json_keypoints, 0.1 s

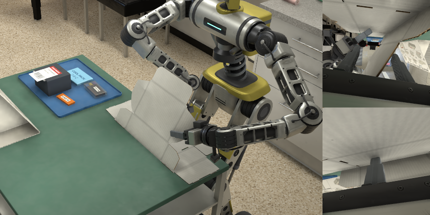R 381 11 18, 79 2 -62, -1 100 1, 0. L 405 176 98, 4 -92 -40, 99 -2 15, 69. Base. Camera 1344 1138 1093, -55 -63 -56, -77 63 4
{"right": {"points": [286.2, 9.2, 91.7, 380.9, 1.2, 17.8, 380.6, 21.2, 17.9]}, "left": {"points": [400.5, 286.2, 146.3, 449.1, 175.4, 104.8, 361.6, 177.3, 91.8]}, "base": [0.0, 0.0, 0.000]}

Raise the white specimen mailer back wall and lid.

{"right": {"points": [288.3, 7.8, 84.9, 380.7, -0.6, 8.1, 380.4, 19.4, 8.2]}, "left": {"points": [439.6, 290.2, 151.6, 479.8, 176.2, 109.8, 392.0, 175.5, 120.8]}}
